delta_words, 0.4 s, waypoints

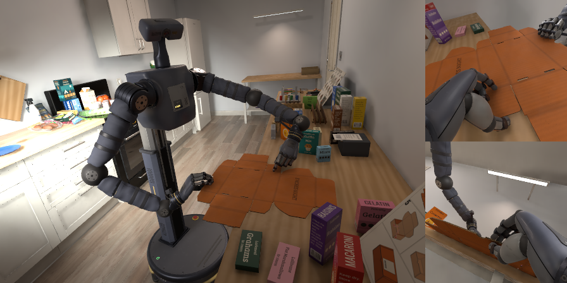R -69 536 870, 96 16 25, 15 -99 4, 4, tips 15 39 122, 19 59 125, 4 59 124, -12 59 122, -27 57 109. L 234 525 937, -44 89 13, 34 3 94, 41, tips 16 -8 124, 16 -84 125, 6 -43 74, -10 -40 66, -21 -39 60. Base. Camera 1401, -4 38 93, 99 10 0

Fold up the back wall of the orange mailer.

R right 3 up 6 near 2 tipaway 0 open 11t500492501i501506500m500506500r500508500l500508500 L down 11 away 2 tipaway 1 open 1t497499500i496496500m500500500r500500500l500500500 B500500500
